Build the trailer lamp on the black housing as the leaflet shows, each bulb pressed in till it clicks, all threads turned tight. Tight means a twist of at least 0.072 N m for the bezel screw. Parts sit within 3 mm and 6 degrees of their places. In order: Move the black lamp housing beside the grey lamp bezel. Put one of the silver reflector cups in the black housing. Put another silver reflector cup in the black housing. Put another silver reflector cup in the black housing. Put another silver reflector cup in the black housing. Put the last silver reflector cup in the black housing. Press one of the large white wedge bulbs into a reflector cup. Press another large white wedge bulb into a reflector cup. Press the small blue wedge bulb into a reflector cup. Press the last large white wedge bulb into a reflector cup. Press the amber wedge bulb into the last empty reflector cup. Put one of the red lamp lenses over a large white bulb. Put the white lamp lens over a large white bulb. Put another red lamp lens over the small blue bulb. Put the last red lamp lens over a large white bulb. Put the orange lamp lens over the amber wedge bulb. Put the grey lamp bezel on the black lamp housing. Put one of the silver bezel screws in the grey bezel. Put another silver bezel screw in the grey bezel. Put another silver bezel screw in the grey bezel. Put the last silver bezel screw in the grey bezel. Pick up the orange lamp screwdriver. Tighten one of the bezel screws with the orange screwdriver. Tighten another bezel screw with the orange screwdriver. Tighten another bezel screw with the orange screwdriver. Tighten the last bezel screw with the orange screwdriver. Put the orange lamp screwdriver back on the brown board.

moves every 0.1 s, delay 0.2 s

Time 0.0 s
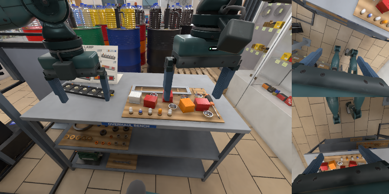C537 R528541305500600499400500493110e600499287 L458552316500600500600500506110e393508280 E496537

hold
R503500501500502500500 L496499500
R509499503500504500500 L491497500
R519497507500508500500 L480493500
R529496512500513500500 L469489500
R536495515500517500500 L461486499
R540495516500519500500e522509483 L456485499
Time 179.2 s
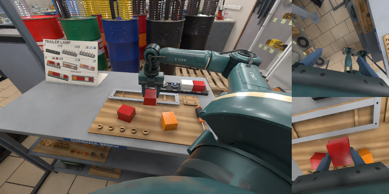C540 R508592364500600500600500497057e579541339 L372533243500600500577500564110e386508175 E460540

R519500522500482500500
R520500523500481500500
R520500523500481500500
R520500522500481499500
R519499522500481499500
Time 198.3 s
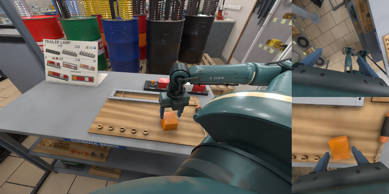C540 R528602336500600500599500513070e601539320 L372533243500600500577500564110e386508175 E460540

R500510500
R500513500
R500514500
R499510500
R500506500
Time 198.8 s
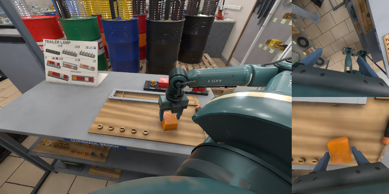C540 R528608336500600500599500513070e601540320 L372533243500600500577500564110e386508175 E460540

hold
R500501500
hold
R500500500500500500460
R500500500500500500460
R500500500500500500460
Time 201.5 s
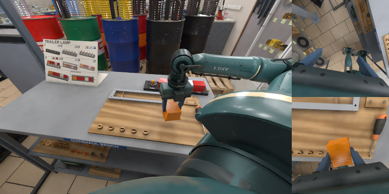C540 R528591336500600500599500513057e602539319 L372533243500600500577500564110e386508175 E460540

B500500519
B501500537
B501499552
B501499558
B501499554
B501500541
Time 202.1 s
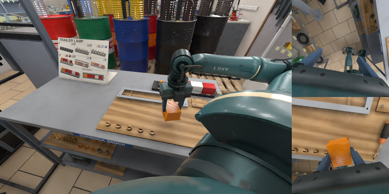C540 R528591336500600500599500513057e599539322 L372533243500600500577500564110e387508173 E460540

B501500522
R500500500
hold
hold
hold
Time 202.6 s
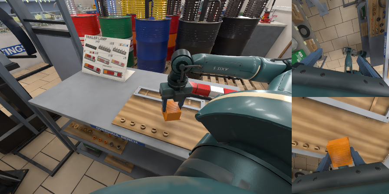C540 R528591336500600500599500513057e602539319 L372533243500600500577500564110e386508175 E460540

hold
R500497501
R501495503500499500500
R504494511500495500500
R507494520500492500500
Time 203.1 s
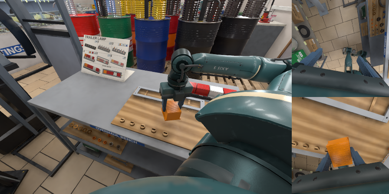C540 R529590337500600500599500514057e601539319 L372533243500600500577500564110e386508175 E460540

R511496531500488500500
R514499539500484500500
R516501543500482499500
R516501544500482499500
R516501545501482500500
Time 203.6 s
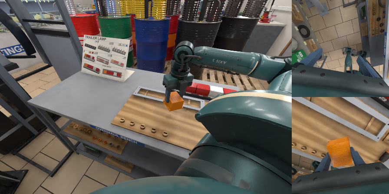C540 R534588354500600499593500537057e601539320 L372533243500600500577500564110e386508175 E460540

R516501545501482500500
R516501545501482500500
R515501544500482499500
R516501544500482499500
R516501544501481500500
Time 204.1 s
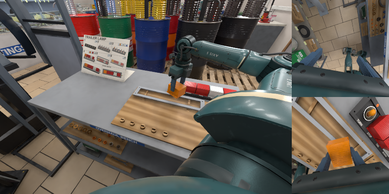C540 R544589380500600499574501568057e596540325 L372533243500600500577500564110e386508175 E460540

R516502545501481500500
R515502545501482499500
R514502544501482499500
R514503541501483500500e472499520
R511506533500486500500
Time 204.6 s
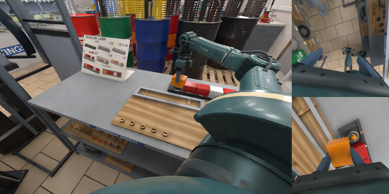C540 R552590404500600499547501588057e584543335 L372533243500600500577500564110e386508175 E460540

R508508524501490499500
R504508513501495499500
R502506505
hold
hold
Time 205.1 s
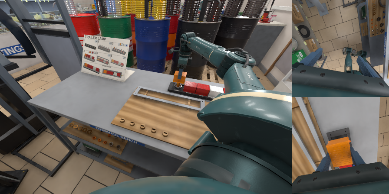C540 R555594413500600500536500593057e575543340 L372533243500600500577500564110e386508175 E460540

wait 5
R500503500
R500507500
R500514500500499500500
R500519500
R500521500
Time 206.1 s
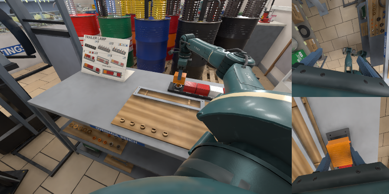C540 R555596413500600500536500593057e575544340 L372533243500600500577500564110e386508175 E460540

R500519500
R500514500
R500508500
hold
hold
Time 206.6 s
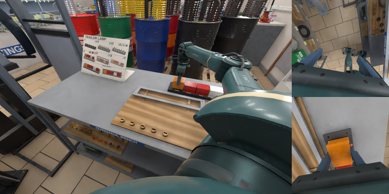C540 R555605413500600500535500594057e575546340 L372533243500600500577500564110e386508175 E460540

hold
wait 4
R500500500501501498500
R500500500502501495500
R500501500502500495500
R500502500501500497500
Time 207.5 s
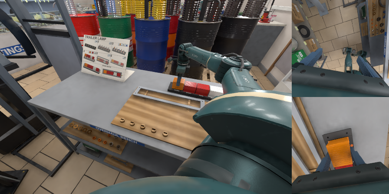C540 R555606413503600502536497593057e575546340 L372533243500600500577500564110e386508175 E460540

R499502499
R497502499
R498501499499500501500
R498501499499500503500
R499502500499500504500
